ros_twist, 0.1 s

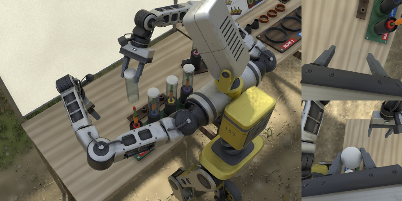R 284 258 397, -16 53 -83, 96 29 0, 46. L 396 391 205, -1 -29 -96, -100 1 1, 85. Base. Camera -386 707 1261, 49 -39 -78, -65 -76 -3

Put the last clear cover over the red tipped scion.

right_twist: {linear: {x: -0.056, y: 0.041, z: -0.020}, angular: {x: 0.01, y: -0.04, z: 0.14}}
right_gripper: {position: 0.043}
left_twist: {linear: {x: 0.002, y: 0.003, z: -0.007}, angular: {x: 0.00, y: 0.00, z: 0.00}}
left_gripper: {position: 0.085}
cmd_vel: {linear: {x: 0.000, y: 0.000}, angular: {z: 0.00}}
